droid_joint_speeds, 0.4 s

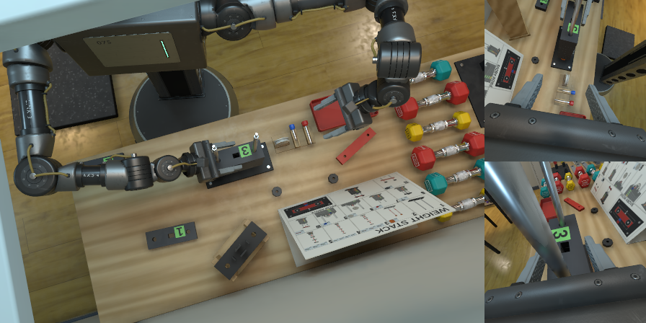R joints 82 3 -99 98 -17 2 -101, 398 238 171, -19 89 -40, 98 21 0, 62. L joints 33 101 -15 107 -82 50 -144, 344 486 287, 13 -63 -77, -98 -21 0, 72. Torso joints 695. Base. Camera 628 241 1311, -18 2 -98, 7 100 0

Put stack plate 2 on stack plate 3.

[0.02, 0.02, 0.01, 0.03, -0.01, 0.00, 0.01, 0.35, 0.00, 0.00, 0.01, 0.00, 0.00, 0.00, 0.00, 0.35, 0.000, 0.000, 0.000, 0.000]
